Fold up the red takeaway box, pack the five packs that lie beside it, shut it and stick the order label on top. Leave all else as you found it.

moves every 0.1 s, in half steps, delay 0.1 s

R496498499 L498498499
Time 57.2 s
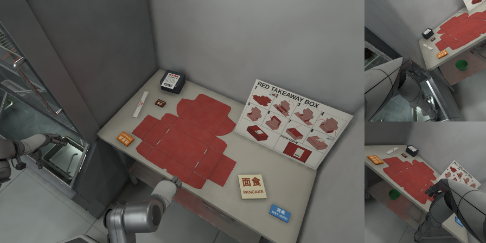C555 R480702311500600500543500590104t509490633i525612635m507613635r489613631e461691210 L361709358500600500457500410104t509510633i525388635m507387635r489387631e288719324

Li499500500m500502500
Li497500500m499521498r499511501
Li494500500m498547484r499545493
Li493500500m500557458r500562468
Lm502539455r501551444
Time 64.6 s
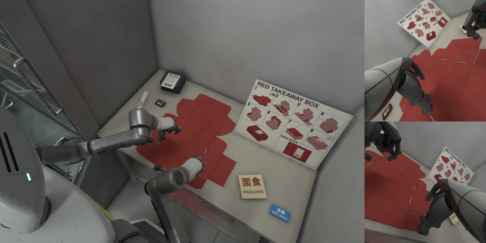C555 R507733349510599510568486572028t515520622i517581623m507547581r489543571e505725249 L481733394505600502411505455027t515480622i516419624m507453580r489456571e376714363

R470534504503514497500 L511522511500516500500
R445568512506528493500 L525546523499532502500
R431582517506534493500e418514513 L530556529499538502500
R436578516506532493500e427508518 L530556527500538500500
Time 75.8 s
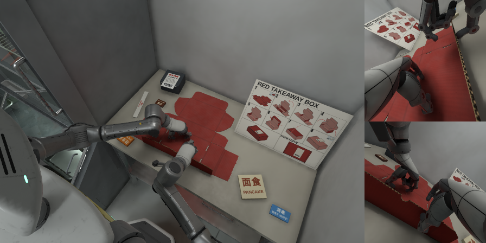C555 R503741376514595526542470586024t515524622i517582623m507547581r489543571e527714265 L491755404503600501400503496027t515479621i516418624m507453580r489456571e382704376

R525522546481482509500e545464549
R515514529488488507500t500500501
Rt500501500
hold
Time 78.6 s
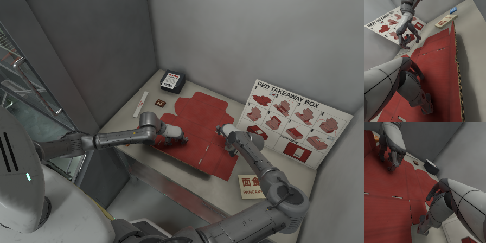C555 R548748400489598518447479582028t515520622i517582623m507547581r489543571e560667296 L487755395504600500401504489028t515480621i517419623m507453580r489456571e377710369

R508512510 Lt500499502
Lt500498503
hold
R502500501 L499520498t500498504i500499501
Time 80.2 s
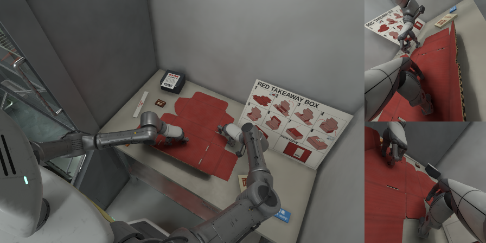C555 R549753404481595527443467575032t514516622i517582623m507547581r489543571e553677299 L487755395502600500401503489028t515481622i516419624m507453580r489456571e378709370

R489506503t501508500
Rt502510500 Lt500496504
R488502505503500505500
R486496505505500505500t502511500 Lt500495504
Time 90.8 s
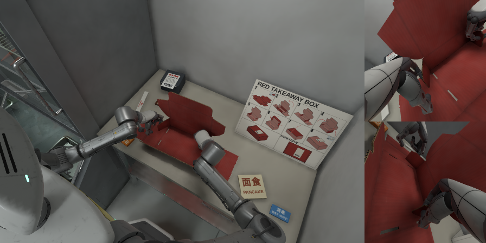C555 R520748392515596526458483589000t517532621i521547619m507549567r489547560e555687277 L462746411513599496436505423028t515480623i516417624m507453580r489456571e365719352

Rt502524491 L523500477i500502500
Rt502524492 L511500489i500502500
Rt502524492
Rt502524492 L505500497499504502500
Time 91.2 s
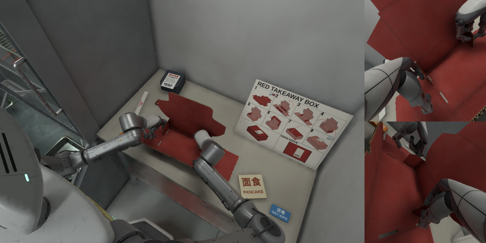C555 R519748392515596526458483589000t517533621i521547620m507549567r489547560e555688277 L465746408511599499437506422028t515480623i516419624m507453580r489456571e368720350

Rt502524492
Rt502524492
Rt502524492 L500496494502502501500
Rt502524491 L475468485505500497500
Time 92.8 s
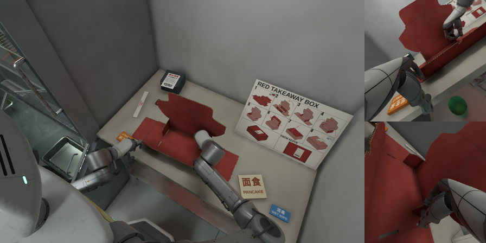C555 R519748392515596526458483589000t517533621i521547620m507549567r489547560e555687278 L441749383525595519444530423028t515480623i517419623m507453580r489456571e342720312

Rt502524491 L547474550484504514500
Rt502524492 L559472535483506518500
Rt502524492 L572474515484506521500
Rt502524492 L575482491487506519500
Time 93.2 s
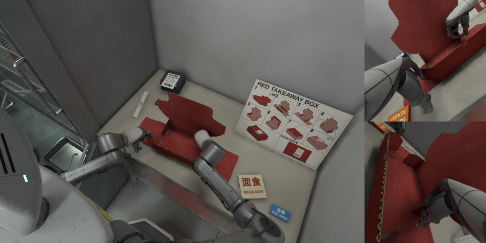C555 R519748392515596526458483589000t517533621i521547620m507549567r489547560e555688277 L452745392514599507439514422027t515480623i517420623m507453580r489456571e356723334

Rt502524491 L568490471488504513500i500498500e580506540
Rt502524491 L551498458489502509500
Rt502524491 L534502457492502506500
Rt502524492 L517504474
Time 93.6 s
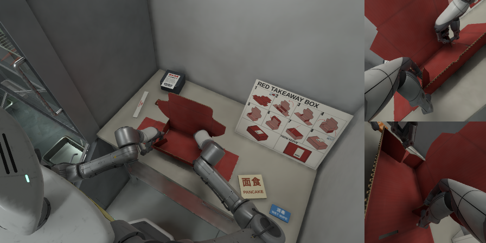C555 R519748392515596526458483589000t517533621i521547620m507549567r489547560e555688277 L464743385505600498436502423028t515480623i516418623m507453580r489456571e369724337

Rt502524492 L506500493
Rt502524491 L501488527501498498500
Rt502524491 L500472552505494497500i500501500
Rt502524491 L489450547505488497500
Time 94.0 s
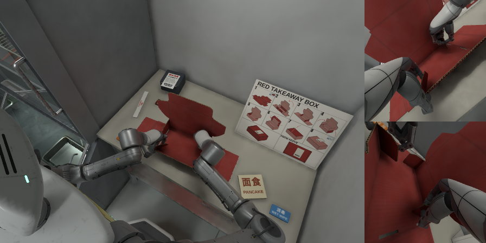C555 R519748392515596526458483589000t517533621i521547620m507549567r489547560e555688277 L466742387505600498437502422029t514481623i516418624m507453580r489456571e372724340

Rt502524491 L472438528504480499500t500496499i500505499m500500499r500500499
Rt502524492 L453458520506472500500t500493499i501507499m500500496r500500497
Rt502524492 L440486523510468501500t500500499i500499500m500500501r500501500
Rt502524491 L435502526510468503500t500502500m500500502
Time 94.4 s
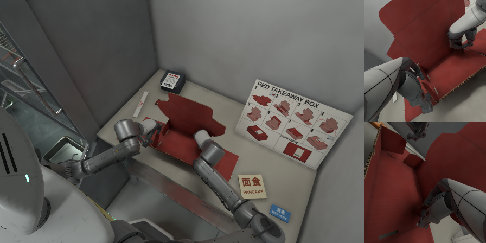C555 R519748392514596526458483589000t517533621i521547620m507549567r489547560e555688277 L459732394507600503451506413022t515476622i517423623m507453578r489456569e371724339

Rt502524491 L433510527510468503500r500500502e471502476
Rt502524491 L432530523512466501500e462502463
Rt502524491 L431550519512464501500e460504448
Rt502524492 L430558514513464499500e462506440
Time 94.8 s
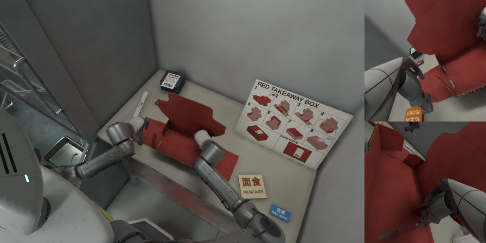C555 R519748392515596526458483589000t517533621i521547620m507549567r489547560e555688277 L445737400504599512474513404027t515479622i517419623m507453580r489457572e363725330

Rt502524491 L432560513513466499500e468504442
Rt502524491 L447564511511476499500e473502455
Rt502524491 L467562508506486500500e479498471
Rt502524491 L482540504e489498487
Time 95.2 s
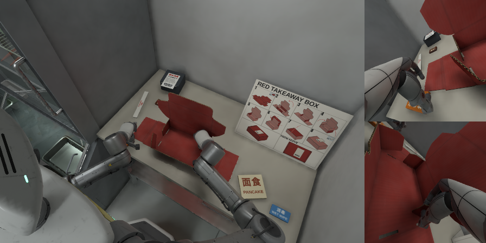C555 R519748392515596526458483589000t517533621i521547620m507549567r489547560e555688277 L432750403502598520494520402027t515479622i517419623m507453580r489457572e357725321

Rt502524491
Rt502524492 L500502500
Rt502524492
Rt502524491 L498500501
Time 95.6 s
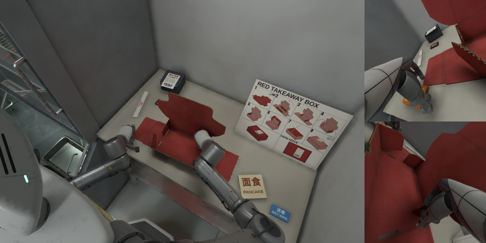C555 R519748392514596526458483589000t517533621i521547620m507549567r489547560e555688277 L431753403501598521495521402027t515479622i517419623m507453580r489457572e357725320

Rt502524491 L487500511
Rt502524491 L474500520
Rt502524491 L468500525500498500500
Rt502524491 L472498526
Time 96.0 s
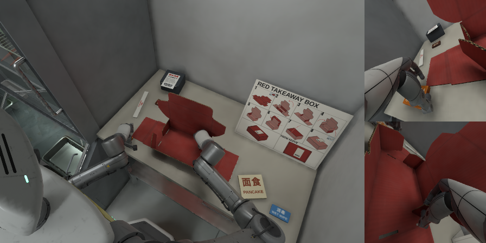C555 R519748392515596526458483589000t517533621i521547620m507549567r489547560e555688277 L426753407501598521496521402027t515479622i517419623m507453580r489457572e354724321

Rt502524491 L501492521
Rt502524491 L527486514
Rt502524491 L527488507
Rt502524492
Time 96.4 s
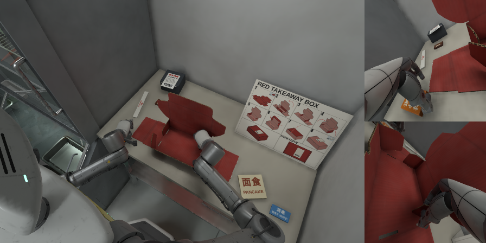C555 R519748392514596526458483589000t517533621i521547620m507549567r489547560e555688277 L429751410501598521496521402027t515479622i517419623m507453580r489457572e357724325

Rt502524492
Rt502524491
Rt502524491
Rt502524491
Rt502524491
Rt502524491 L502500501
Rt502524491
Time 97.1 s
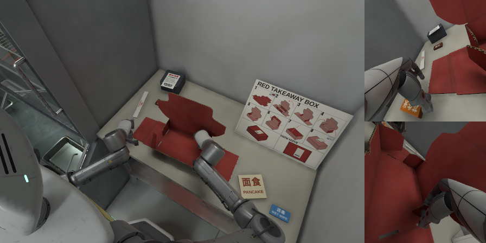C555 R519748392515596526458483589000t517533621i521547620m507549567r489547560e555688277 L429751410501598521496521402027t515479622i517419623m507453580r489457572e357725325

Rt502524491
Rt502524491
Rt502524491
Rt502524491 L500504500
Rt502524491 L498512501502500501500
Rt502524491 L498518501
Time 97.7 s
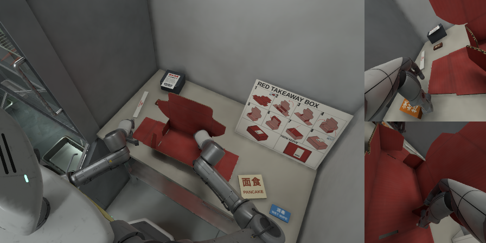C555 R519748392515596526458483589000t517533621i521547620m507549567r489547560e555688277 L429752411501598521496521402027t515479622i517419623m507453580r489457572e357725325

Rt502524492 L500518500502500501500
Rt502524491 L501510502502502499500
Rt502524491 L502504507504500499500e496498507
Rt502524491 L504502509506500500500t500501501
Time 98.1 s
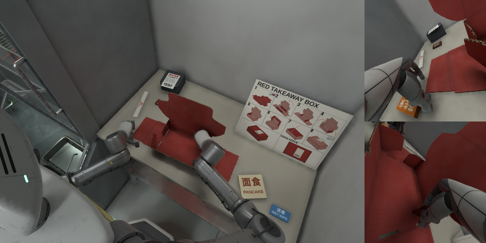C555 R519748392515596526458483589000t517533621i521547620m507549567r489547560e555688277 L429754411501597523496523403027t515479622i517419623m507453580r489457572e357724325

Rt502524491 L504502507510500501500
Rt502524491 L503502505513500499500
Rt502524491 L501502502515500498500
Rt502524491 L503502503515500500500
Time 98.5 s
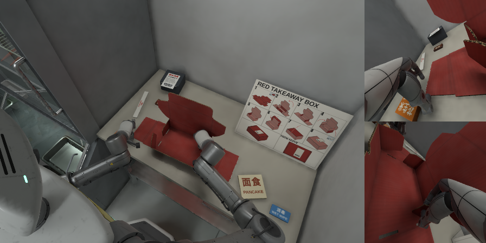C555 R519748392515596526458483589000t517533621i521547620m507549567r489547560e555688277 L430754413501595530496530405029t515481622i517419623m507453580r489457572e356724324

Rt502524491 L503504505513500499500
Rt502524491 L503504505509500498500t500498501
Rt502524491 L503504505t500497501
Rt502524491 L502502507504498501500
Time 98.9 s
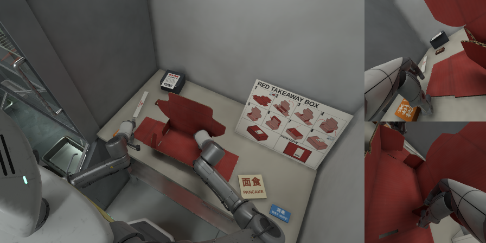C555 R519748392515596526458483589000t517533621i521547620m507549567r489547560e555688278 L430753413502593536496536407030t514482622i517419623m507453580r489457572e356724323

Rt502524491 L502494507506498500500
Rt502524491 L503488505509500498500t501496500
Rt502524492 L504480501513500499500
Rt502524492 L504474499515498500500
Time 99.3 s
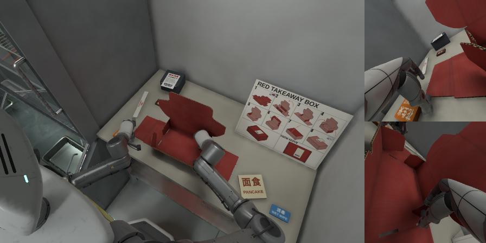C555 R519748392515596526458483589000t517533621i521547620m507549567r489547560e555688277 L431751415502592540496540408028t515481623i517419623m507453580r489457572e356725323

Rt502524491 L504472499515498500500
Rt502524491 L507470498515500500500t500499499
Rt502524491 L510466494515500500500t500502499e501500502
Rt502524491 L512466493511498499500t500502500e505502503
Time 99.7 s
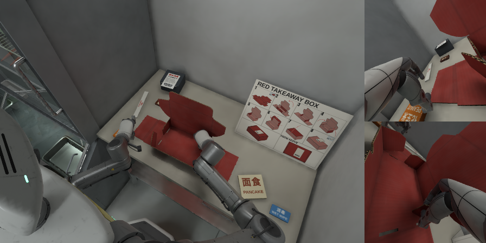C555 R519748392515596526458483589000t517533621i521547620m507549567r489547560e555688277 L432745414502587550496550413026t515478622i517419623m507453580r489457572e357725322

Rt502524491 L514464493509498498500
Rt502524491 L519464493
Rt502524492 L523462490
Rt502524492 L526464488
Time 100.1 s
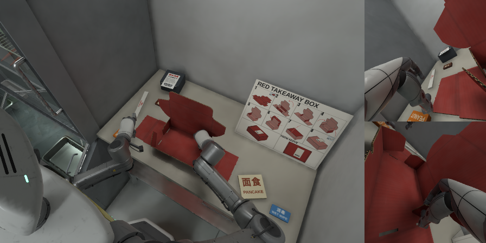C555 R519748392515596526458483589000t517533621i521547620m507549567r489547560e555688277 L436736413502584554498554416028t515480622i517419623m507453580r489457572e360726322

Rt502524491 L528466487500498500500
Rt502524491 L531466486e533502517
Rt502524491 L533468484e522498533
Rt502524491 L533472484e524498533
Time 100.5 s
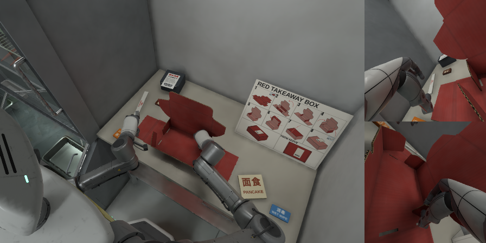C555 R519748392514596526458483589000t517533621i521547620m507549567r489547560e555688277 L442729410502584554498554416028t515480622i517419623m507453580r489457572e366726325

Rt502524491 L533476484e528500528
Rt502524492 L526482488500498500500e523500523
Rt502524492
Rt502524491
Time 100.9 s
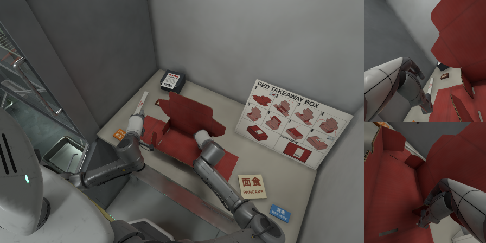C555 R519748392514596526458483589000t517533621i521547620m507549567r489547560e555688277 L449724407501584555499555416028t515480622i517419623m507453580r489457572e371726330

Rt502524491
Rt502524491
R499522496t502524491 L487510503493502502500
R501526496t502524491 L464528511481504501500
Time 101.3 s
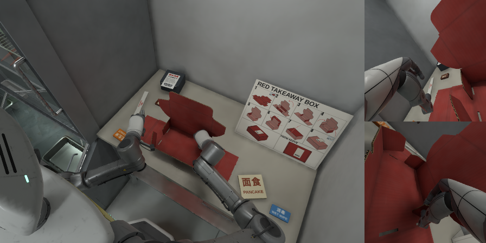C555 R519748392514596526458482589000t517533621i521547620m507549567r489547560e555688277 L448725407501585553498553415028t515480622i517419623m507453580r489457572e370726329

Rt502524492 L448540517471504500500
Rt502524492 L443542518469504500500e459492507
Rt502524492 L445548518470506502500
Rt502524492 L447556519472506503500
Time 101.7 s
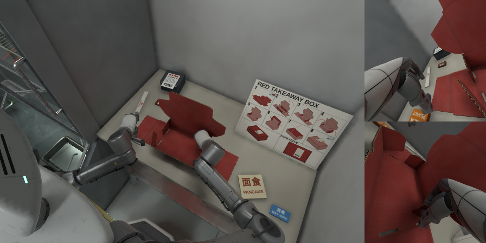C555 R519748392515596526458483589000t517533621i521547620m507550567r489547560e555688277 L436736410502594533495533406028t515480622i517419623m507453580r489457572e361724330

R501526496t502524492 L458564518477502502500
Rt502524492 L473576516484500500500
Rt502524492 L486564513492500500500
Rt502524492 L495530505
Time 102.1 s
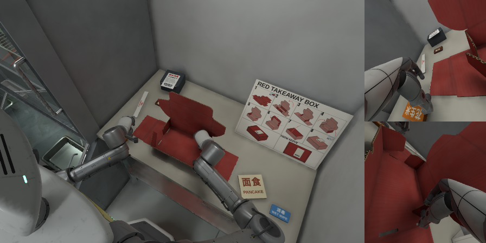C555 R519748392515596526458483589000t517533621i521547620m507550567r489547560e555688277 L429750413502598521493521402028t515480622i517419623m507453580r489457572e356723329

Rt502524492 L500506500
Rt502524492
Rt502524492
Rt502524492 L502506501
Rt502524492 L501514502502502501500e495498503
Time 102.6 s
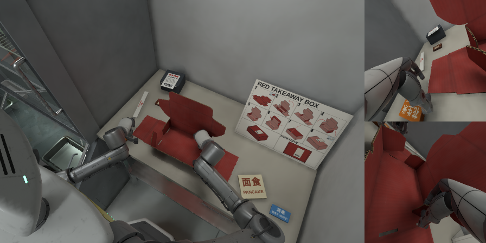C555 R519748392515596526458483589000t517533621i521547620m507550567r489547560e555688278 L429751413502598521493521402028t515480622i517419623m507453580r489457572e356724329

Rt502524492 L501518502504502501500e493498502
Rt502524492 L501516504
Rt502524492 L503510505
Rt502524492 L504504507502500499500
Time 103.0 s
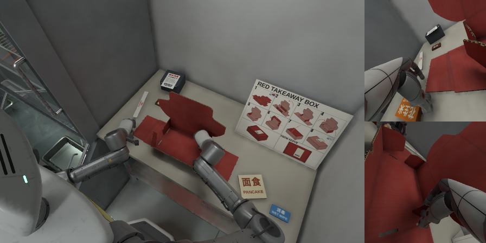C555 R519748392515596526458483589000t517533621i521547620m507550567r489547560e555688278 L430754414501597522493522403027t515480622i517419623m507453580r489457572e355723329

Rt502524492 L506504510507500498500
Rt502524492 L506502510511498499500
Rt502524492 L505502505515498500500
Rt502524492 L503502503515500500500t500500501
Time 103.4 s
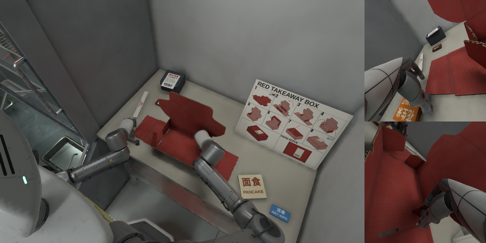C555 R519748392515596526458483589000t517533621i521547620m507550567r489547560e555688278 L431754416502596527493528404028t515480622i517419623m507453580r489457572e356724328

Rt502524492 L503502503515500500500
Rt502524492 L505502505513500499500
Rt502524492 L505504505509500498500t500498501
Rt502524492 L504504507
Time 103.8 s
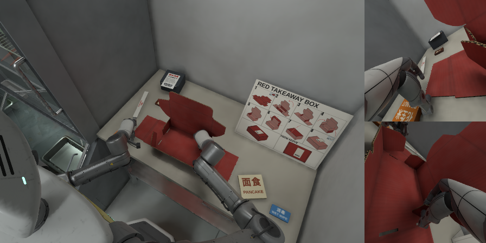C555 R519748392515596526458483589000t517533621i521547620m507550567r489547560e555688278 L431753416502593536493536407030t514482622i517419623m507453580r489457572e355724327

Rt502524492 L502502507504500499500t501497501
Rt502524492 L502496507506500500500
Rt502524492 L503488503508498500500t501496500
Rt502524492 L506480502513498499500t501495500
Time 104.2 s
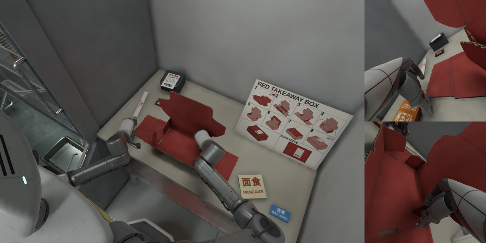C555 R519748392515596526458483589000t517533621i521547620m507550567r489547560e555688278 L431752417503592538493538408030t514482623i517419623m507453580r489457572e355724327

Rt502524492 L506474500515500498500
Rt502524492 L508470500515500498500t501496499
Rt502524492 L508476500511498499500e499500502
Rt502524492 L506488500
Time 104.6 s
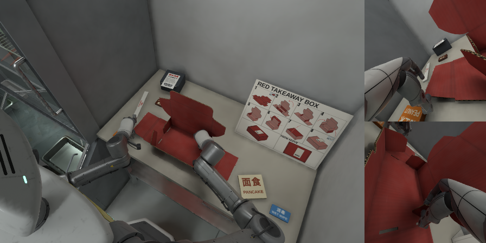C555 R519748392515596526458483589000t517533621i521547620m507550567r489547560e555688278 L432747418503588547494547412027t515480623i517419623m507453580r489457572e355724326

R499526496t502524492
Rt502524492
Rt502524492 L502498501
Rt502524492 L504490499504500499500
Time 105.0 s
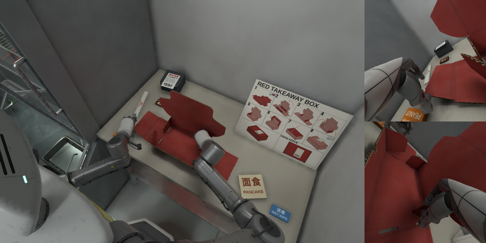C555 R519748392515596526458483589000t517533621i521547620m507550567r489547560e555688278 L433746417503588548494548413027t515479622i517419623m507453580r489457572e355724326

Rt502524492 L509478498509500498500
Rt502524492 L514468495511500499500
Rt502524492 L519462493509498498500
Rt502524492 L523460492t501498499
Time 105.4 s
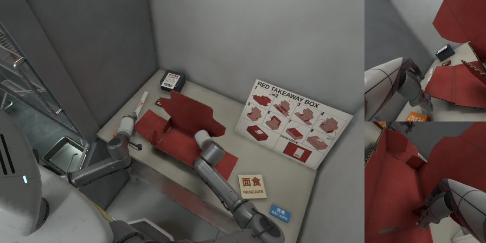C555 R519748392515596526458483589000t517533621i521547620m507550567r489547560e555688278 L435740417503584554495554416027t515479622i517419623m507453580r489457572e357724325

Rt502524492 L527460491
Rt502524492 L530460487
Rt502524492 L533464486e533506509
Rt502524492 L535466485500498500500t500499500e537506510
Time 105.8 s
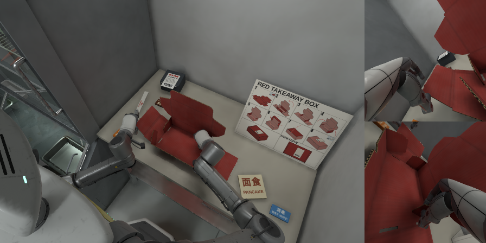C555 R519748392515596526458483589000t517533621i521547620m507550567r489547560e555688278 L440732414503584554495554416027t515479621i517419623m507453580r489457572e362725326

Rt502524492 L537468485
Rt502524492 L538472483e537502510
Rt502524492 L538476483e528498526
Rt502524492 L528484487501498498500t500499501e517496529
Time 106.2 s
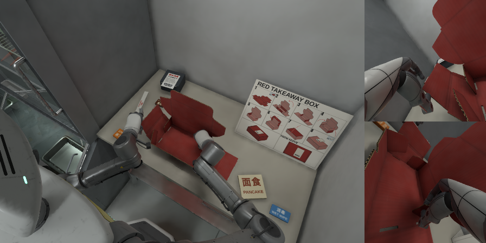C555 R519748392515596526458483589000t517533621i521547620m507550567r489547560e555688278 L447726410503584554495554416027t515479621i517419623m507453580r489457572e369726329

Rt502524492 L516492496
Rt502524492
Rt502524492 Lt500499501
Rt502524492
Rt502524492 L503504503497504497500
